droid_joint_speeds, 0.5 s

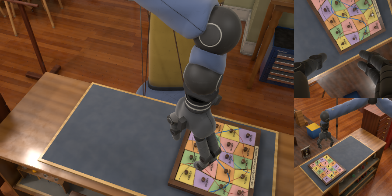R joints 107 16 -116 76 -73 20 113, 914 -73 992, 0 1 -100, 81 58 0, 79, tips 0 -52 177, 15 50 178, -15 50 178. Torso joints 705. Base. Camera 1330 -193 1646, -68 1 -74, 1 100 0

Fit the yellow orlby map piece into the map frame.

[0.04, -0.01, -0.05, 0.01, 0.03, 0.04, 0.02, 0.48, 0.000, 0.000, 0.000, 0.000, 0.000, 0.000, 0.000, 0.000, 0.000, -0.002, 0.000, 0.000, 0.000]
